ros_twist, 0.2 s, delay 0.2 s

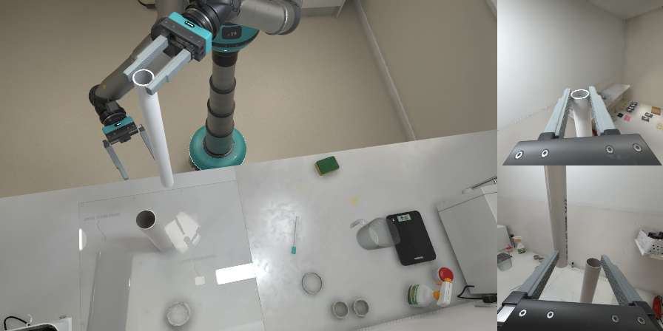R 524 -325 538, 93 36 -13, 36 -93 1, 80. L 539 -254 931, 72 -69 4, -69 -72 -2, 33. Camera 883 -201 1392, -35 18 -92, 19 98 11

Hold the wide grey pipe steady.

right_twist: {linear: {x: 0.103, y: -0.074, z: -0.176}, angular: {x: -0.11, y: 0.21, z: 0.17}}
right_gripper: {position: 0.080}
left_twist: {linear: {x: 0.003, y: 0.006, z: 0.006}, angular: {x: -0.04, y: -0.05, z: 0.04}}
left_gripper: {position: 0.000}
